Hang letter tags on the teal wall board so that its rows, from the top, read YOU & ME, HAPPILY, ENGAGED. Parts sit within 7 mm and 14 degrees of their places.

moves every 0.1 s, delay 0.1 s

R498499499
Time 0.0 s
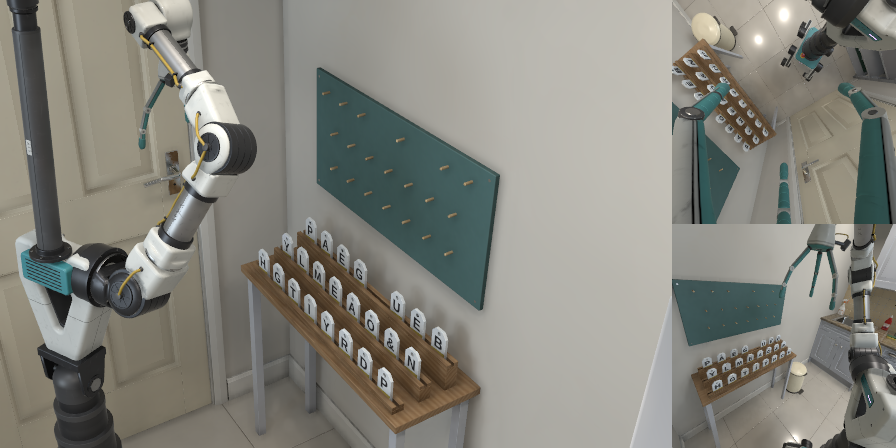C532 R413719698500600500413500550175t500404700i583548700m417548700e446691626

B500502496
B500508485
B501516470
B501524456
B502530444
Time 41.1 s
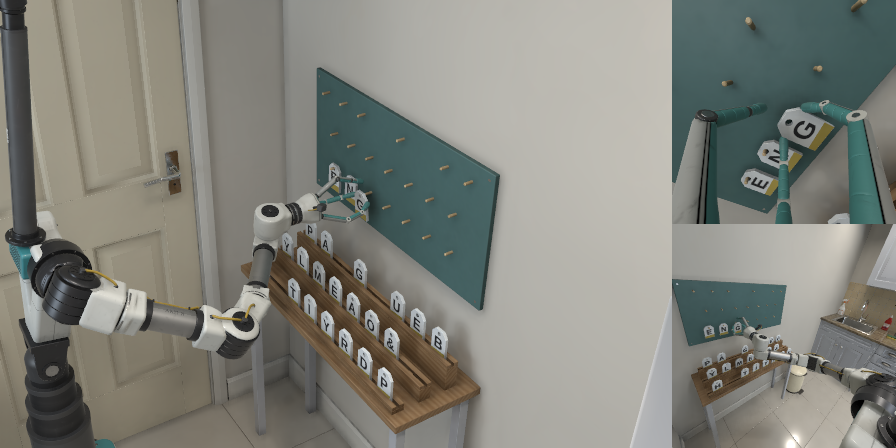C532 R520798771584501554499600499061t500463700i532519700m468518700e442823647

R513499509m513499497
R512499509i488499497
R509499507m512499498
R504499504i488499498m511499498
Rm511500498
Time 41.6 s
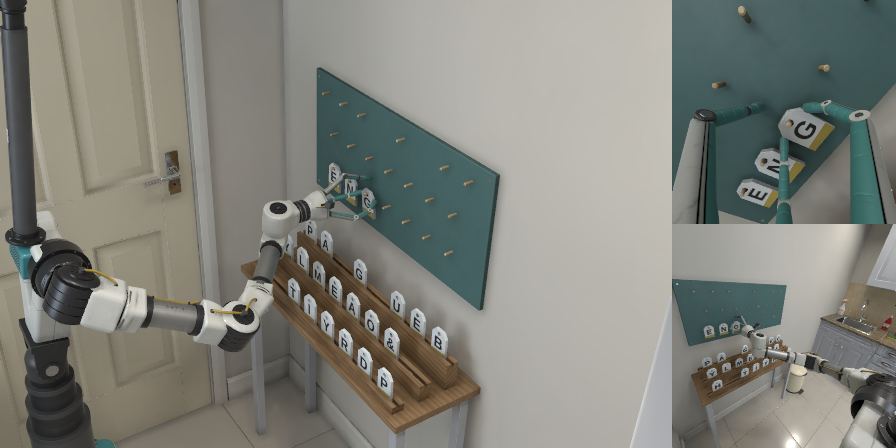C532 R526798775584501554499600499062t500462700i533520699m468519699e442821651

hold
R499499500i489499499m510500499
hold
hold
R499499501
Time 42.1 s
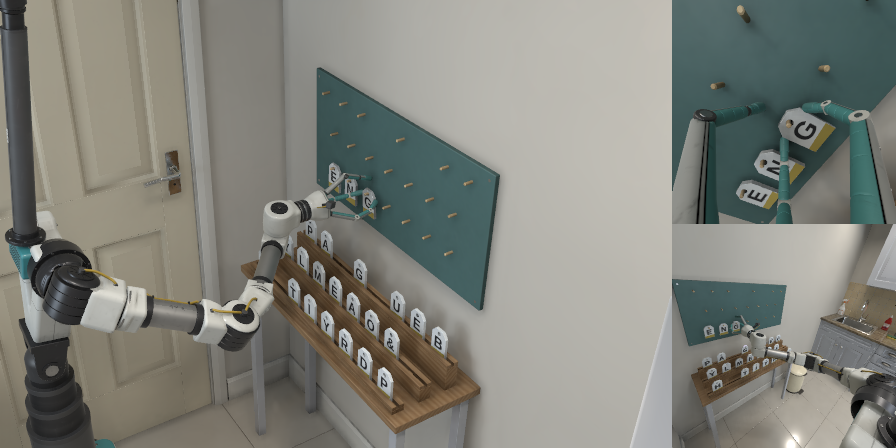C532 R526798775584501554499600499063t500462700i532519699m468519699e442821651

Rt500495499i494502499m505502499
Rt500491500i499504500m501504500
Rt500493500i500505500m499505500
Ri501505500m498505500
Ri502503500m497503500
Ri504502500m497502500
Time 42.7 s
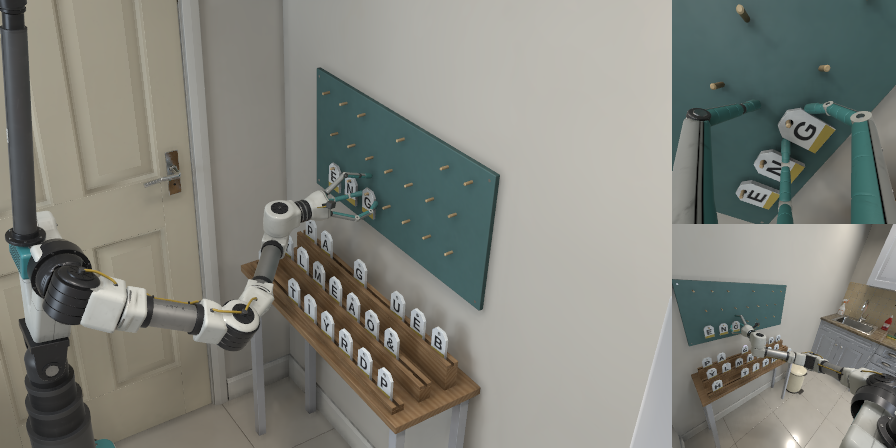C532 R526798775584501554499600499074t500453700i534524699m466524699e442821652

Ri505499501m495499501
Ri505498501
hold
Rm499499500
Ri501500500
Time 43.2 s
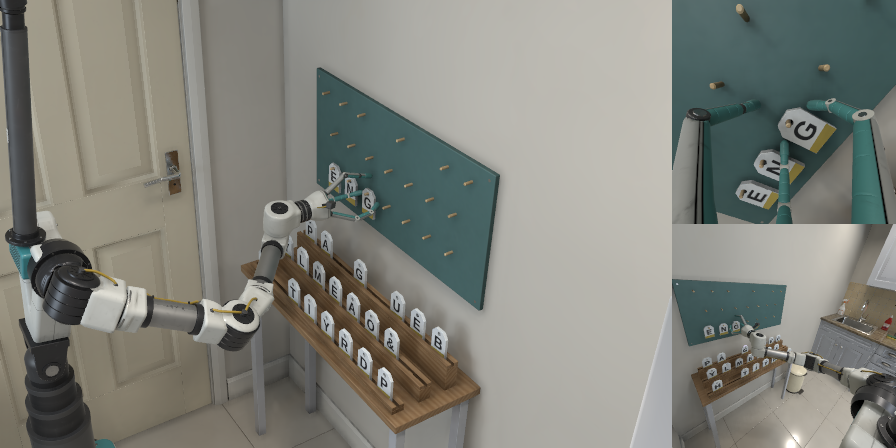C532 R526798775584501554499600499080t500453700i540524700m460524700e442821652

hold
hold
R491498495
R483499490
R475501483
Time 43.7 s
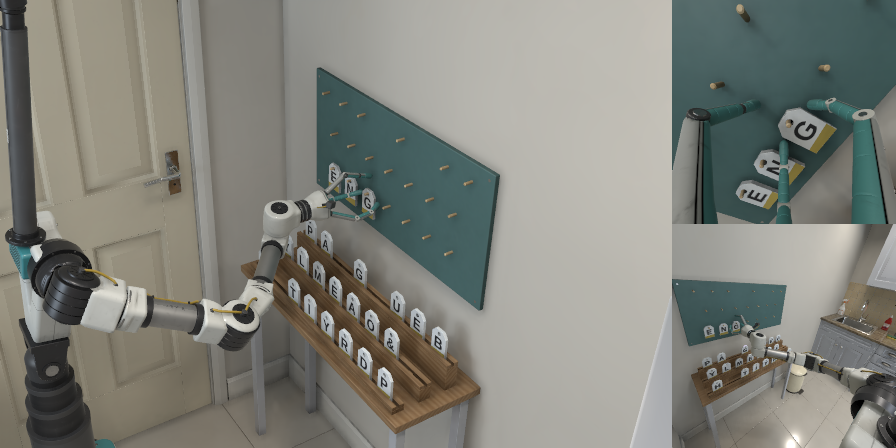C532 R526798775584501554499600499080t500453700i540523700m460523700e442821651

R472504478
R474514469
R478525460500500501500
R484535454499500502500
R488540451498500503500
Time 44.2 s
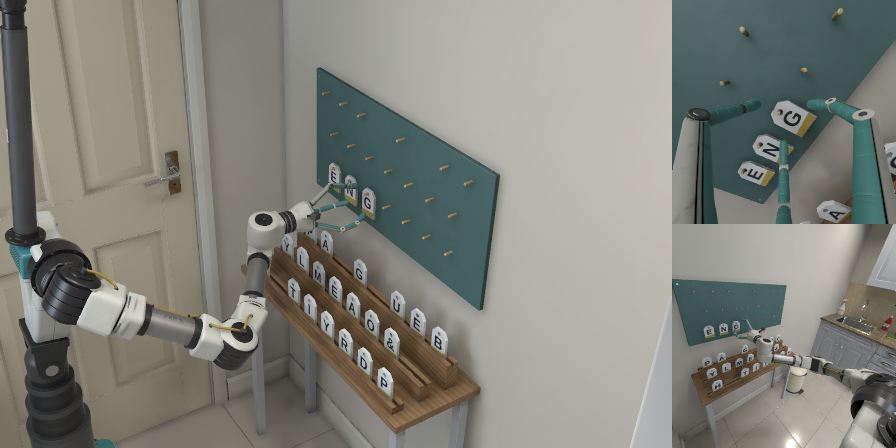C532 R515805761584502554499600499080t500453700i540523700m460523700e441830634

R491543451497500504500
R493544451497500504500e491510446
R494545451497501504500
R494546452497501504500
R493548455
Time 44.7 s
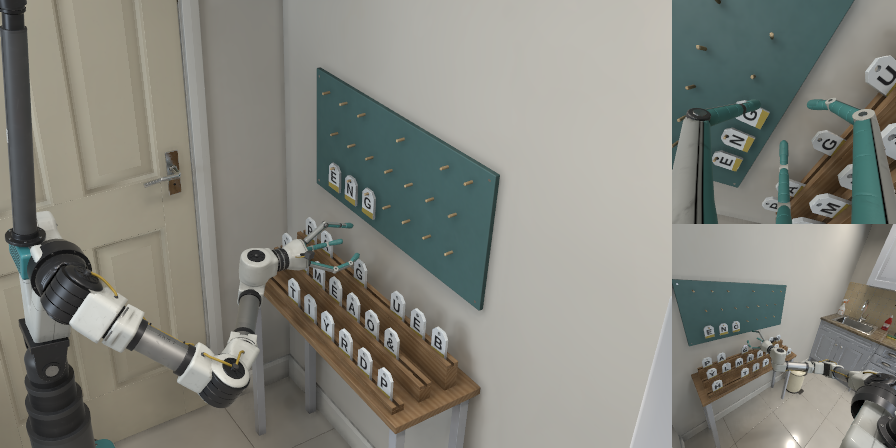C532 R512825739584509554493600495080t500453700i540523700m460523700e436835611

R494550460499500502500
R495552470
R497551480499500501500
R498542490
R498530497
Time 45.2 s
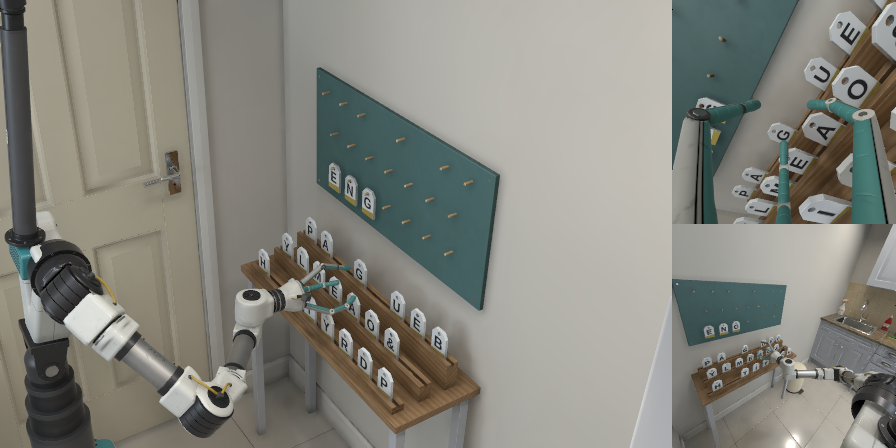C532 R510846725584512553490599494080t500453700i540523700m460523700e430839599

R499516500
hold
hold
hold
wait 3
R499498500
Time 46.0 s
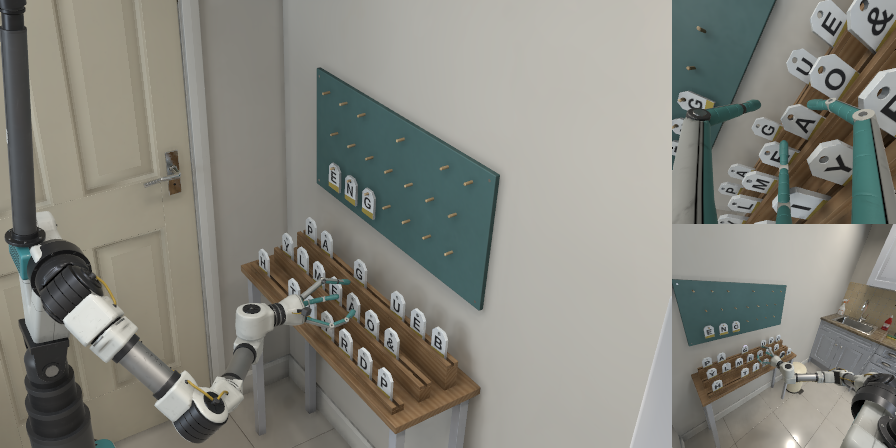C532 R510854724584512553490599493080t500453700i540523700m460523700e427842598

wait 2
R506500505
R513503510
R516504512
R513503510
R507500505
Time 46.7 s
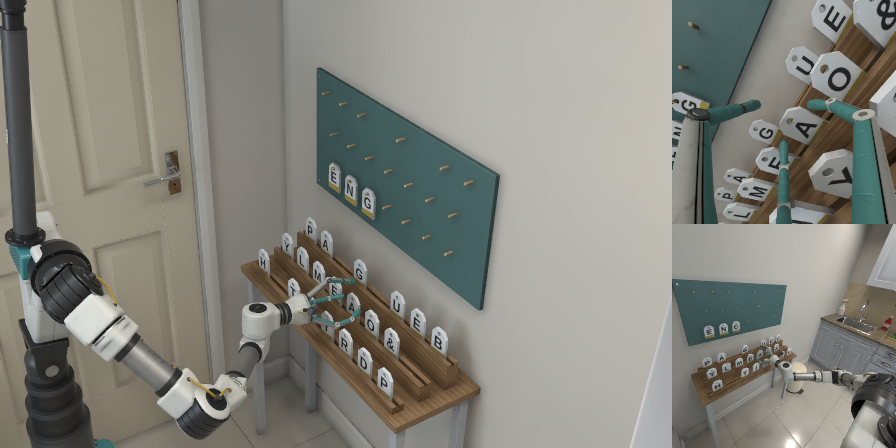C532 R515855727584512553490599493080t500453700i540523700m460523700e428843603

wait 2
R499499501
hold
Rt500503500i498498500m503499500
Rt500508500i493496500m508496500
Rt500501500i498499500m502499500
Rt500512498i484491497m515491497
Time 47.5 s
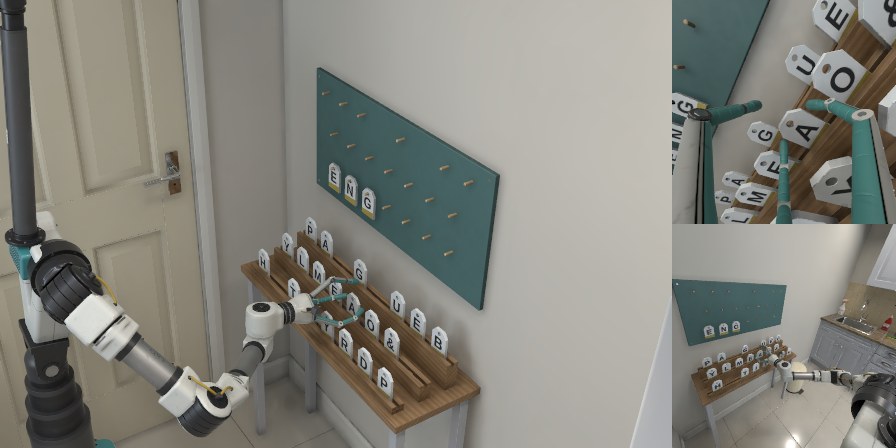C532 R516856728584512553490599493070t500459700i536521700m465521700e429843604

Rt500503500i498499500m502498500
Rt500505500m499500500
Rt500509498i485493497m516493497
Rt500524494i467482490m533482490
Rt500525493i462479487m538479487
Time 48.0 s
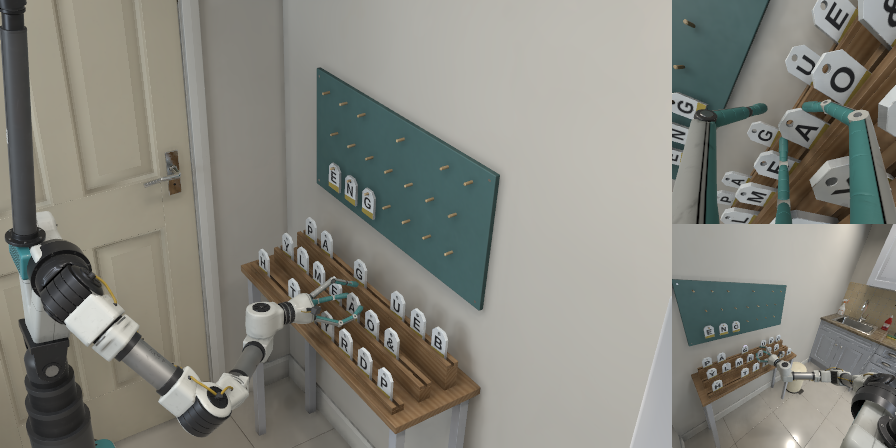C532 R516856728584512553490599493054t500471698i532515699m468515699e429843604

Rt500489503i498506501m501506501
R499497500t500479505i500508501m499508501
R499492500t500480505i500509501m499509501
R499484500t500495501i497505500m503507500
R498472500t500501500i496504500
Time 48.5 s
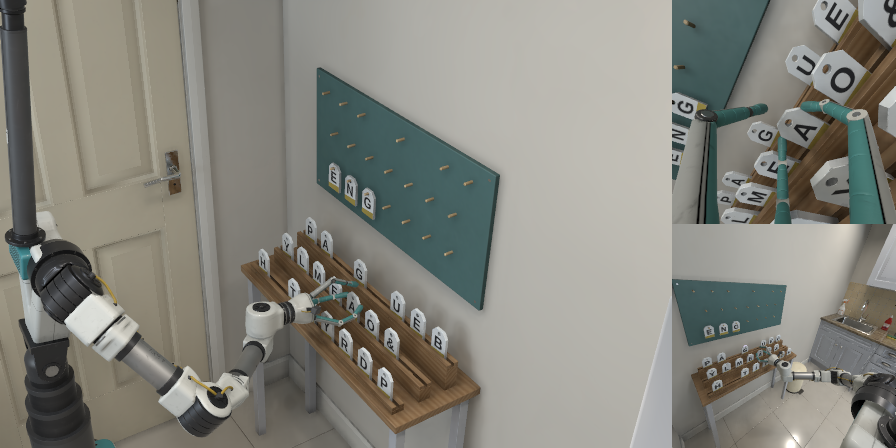C532 R516855728584512553490599493062t500463700i533518700m466517700e429843603

R498460501i496502500m504503500
R499448501501500499500t500502500i496500500m505500500
R500440502501500498500i495498500m505498500
R502436506502500497500i495497499m506497499
R504436511503500496500i494497499m506496499e517479509
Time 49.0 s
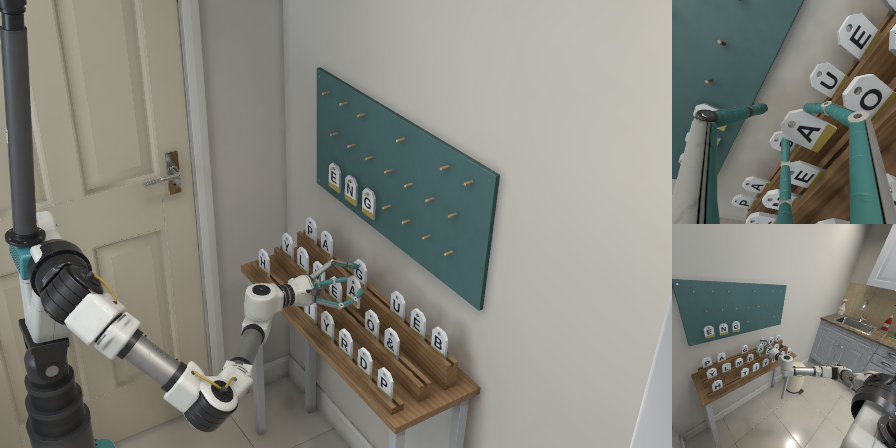C532 R516835728584511553491599494063t500465700i533521700m467522700e435835603

R507440518503500495500i494497499m507496499
R510443525503500495500i494497499m507496499
R515447532503500495500i493496499
R518451538503500496500m507497499
R522458539i492497498m508497498
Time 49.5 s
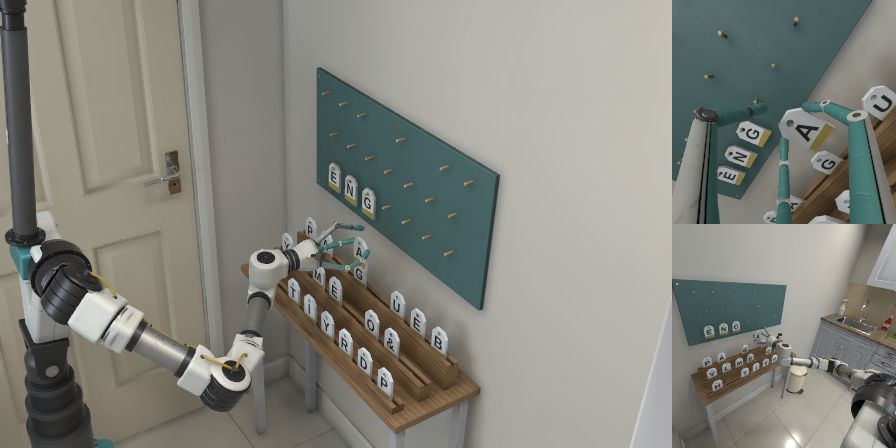C532 R521809738584503554497600499060t500465700i533518700m468519700e442827615

R524466537i492498498
R523476529i491498498
R519486521
R511493511m509498499
Ri491499499
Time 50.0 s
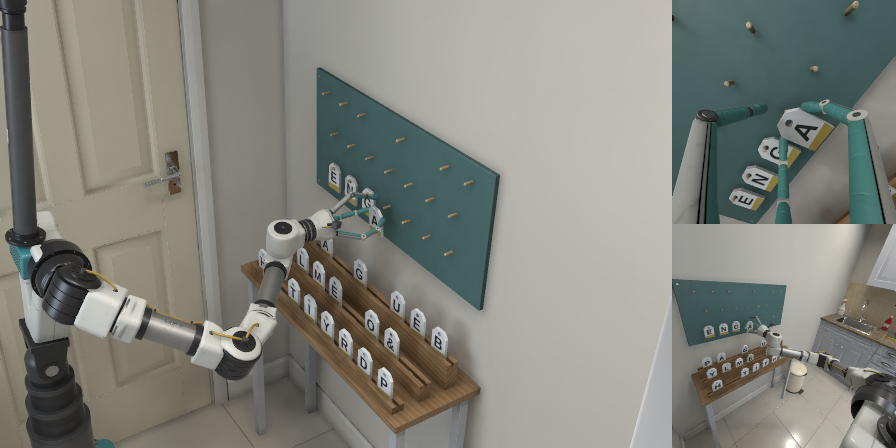C532 R531798751584501554499600500059t500465700i532517699m468517700e445822628

Ri490499499
Rm510499498
Rm511499498
R499499500t500497500i492500499m508500499
R502499502t500496500i492500499m507501499
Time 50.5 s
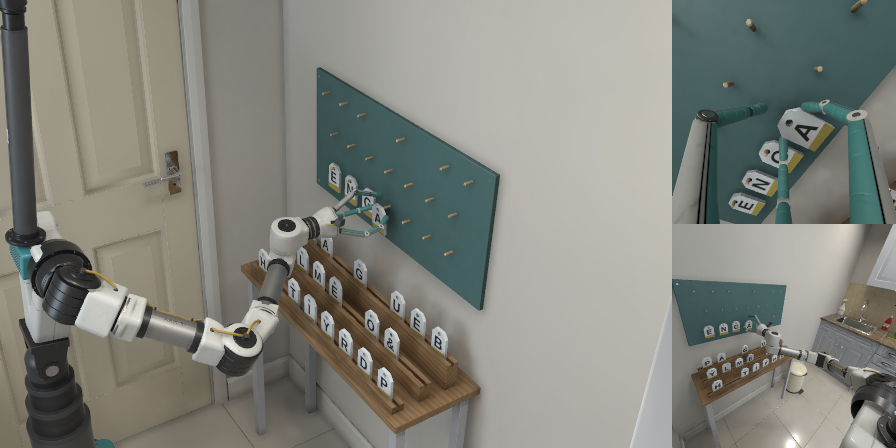C532 R532798752584501554499600500059t500465700i532518700m468517699e446821630

R506499505i493501499
R510498508i493500498m507501498
R512498509i493500498
R511499509
R509500507i494500499m506499499
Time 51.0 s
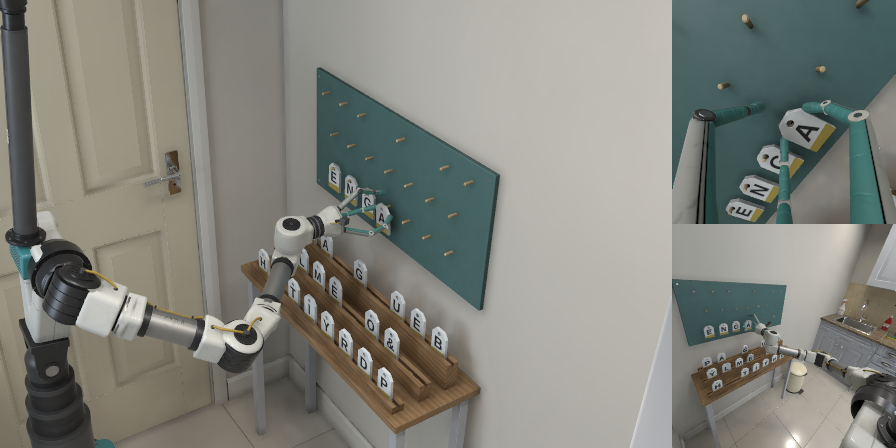C532 R536798754584501554499600500063t500461700i532519699m467520699e446820634

hold
hold
hold
R499499501i495500500m506499500
hold
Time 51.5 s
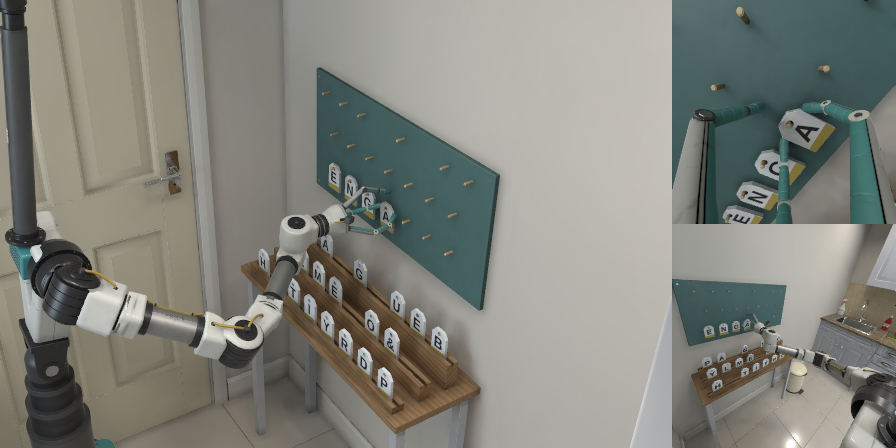C532 R538798756584501554499600500063t500461700i532519699m467519699e446820635

Rt500497500i498501500m504501500
Rt500492500i504505500m498504500
Rt500492500i505506500m496505500
Ri505505500m495505500
Ri505501500m495502500
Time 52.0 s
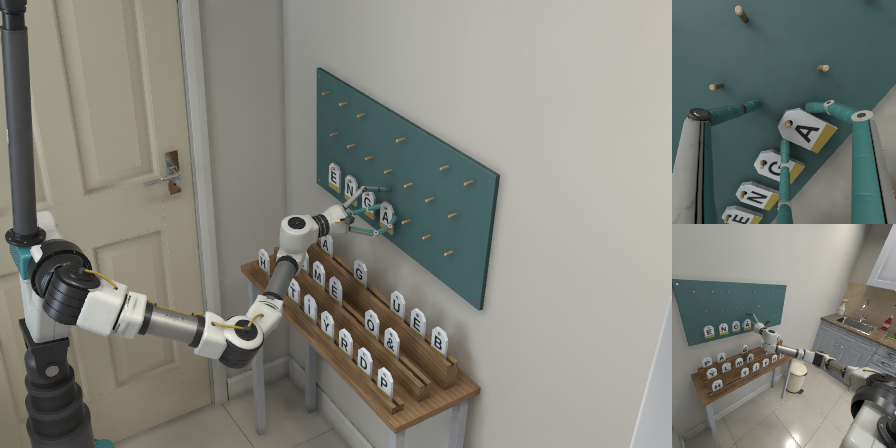C532 R538798756584501554499600500076t500454700i537525699m464524699e446820635

Ri503499500m496500500
Ri502499500
hold
hold
hold
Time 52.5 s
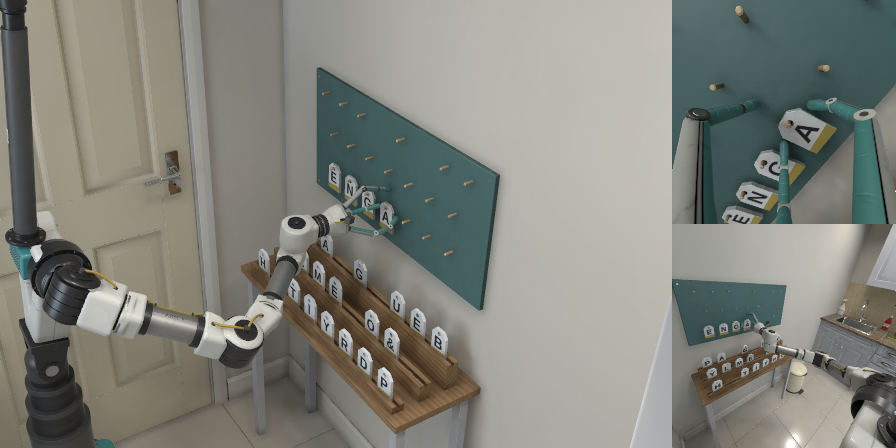C532 R538798756584501554499600500080t500453700i540524699m460524699e446820635

hold
R492498496
R486499492
R478500487
R474502485
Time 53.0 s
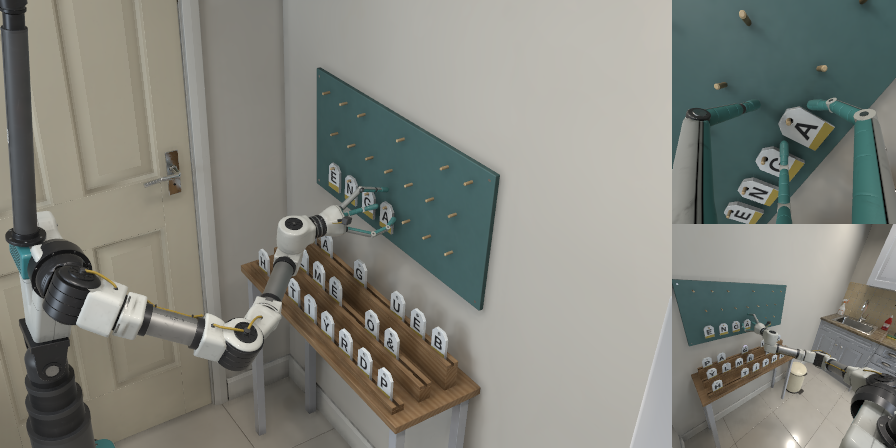C532 R535798753584501554499600500080t500453700i540524699m460524699e446821632

R472510488
R472520492499500501500
R473535500498499502500
R475545505497500503500
R477552509497500504500
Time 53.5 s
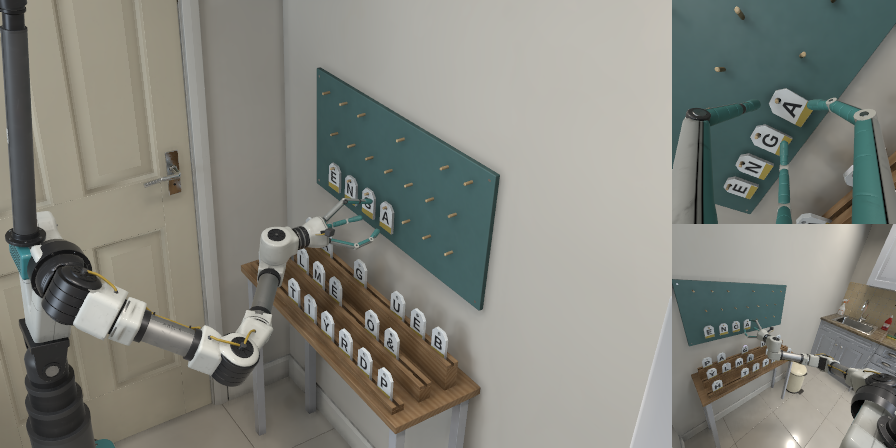C532 R524807750584503554497600498080t500453700i540524699m460524699e444826626

R479555510496500505500
R482557510497500505500
R485556508497500504500
R489554506
R492547504
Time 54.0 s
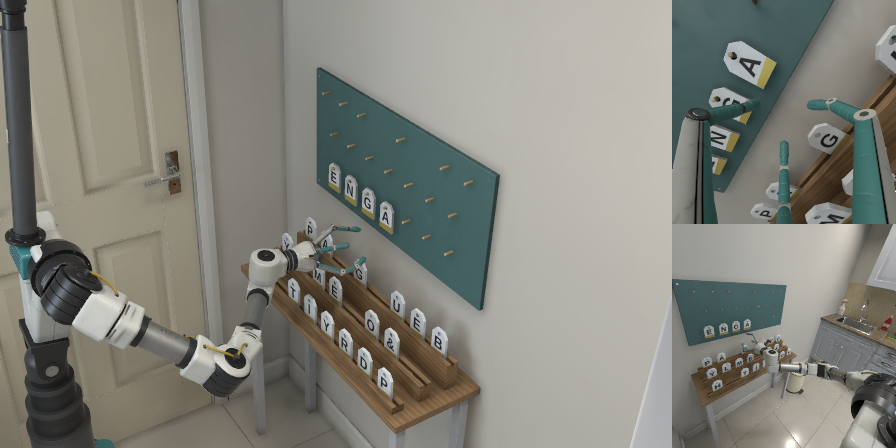C532 R516835754584511554490599494080t500453700i540524699m460524699e436837628

R496537502
R498525501
R499513500
hold
hold
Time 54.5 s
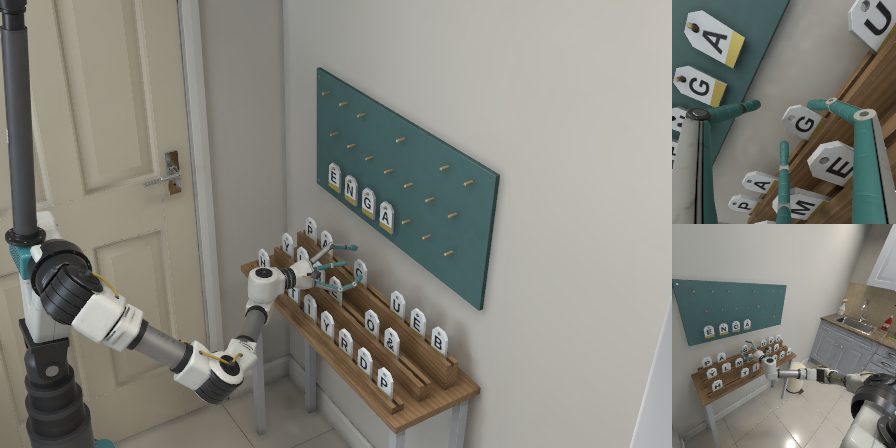C532 R516846755584512554490599493081t500453700i540524699m460524699e433842629

hold
R506501505
R512503510500500501500
R515504512
R513503509
R507501505
